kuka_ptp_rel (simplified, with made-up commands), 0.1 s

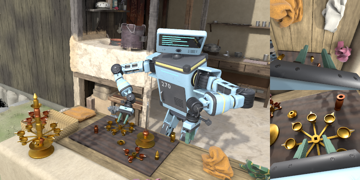R joints 93 53 -125 125 -7 -51 -83, 427 -189 70, 67 29 -68, 40 -92 0, 46. L joints 115 75 -100 105 91 -86 -52, 434 437 237, -1 0 -100, 99 14 -1, 43. Torso joints 469. Base. Camera 1367 1027 900, -62 -71 -34, -76 64 5

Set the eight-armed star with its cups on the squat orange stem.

R: PTP_REL {A1 -1.32, A2 -1.32, A3 0.49, A4 -2.47, A5 -0.76, A6 0.83, A7 0.79}
L: PTP_REL {A1 0.02, A2 0.04, A3 0.01, A4 0.08, A5 -0.01, A6 -0.02, A7 0.04}
